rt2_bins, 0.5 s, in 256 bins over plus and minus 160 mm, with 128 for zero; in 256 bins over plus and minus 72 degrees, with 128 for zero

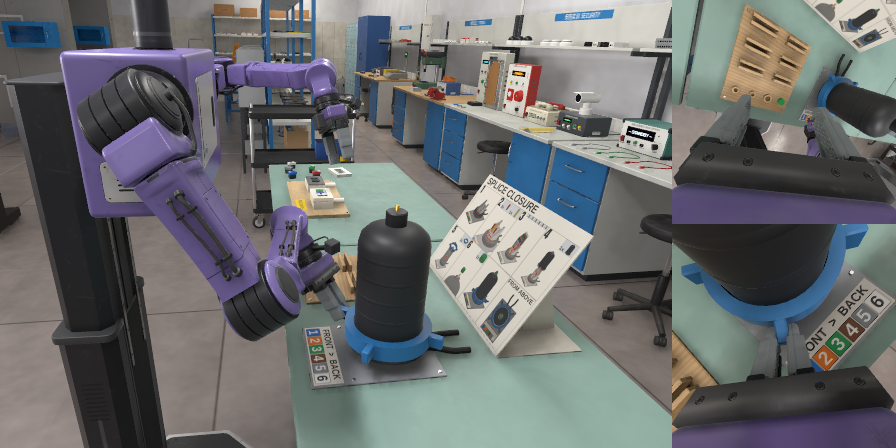R 376 -49 50, 50 -36 -79, -59 -81 0, 14. L 414 273 305, 22 -35 -91, 25 -88 39, 80. Base. Camera 250 -860 583, 13 92 -38, 99 -13 2

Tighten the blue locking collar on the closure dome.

0 145 144 129 128 129 99 254 128 128 128 128 128 128 38 128 128 128
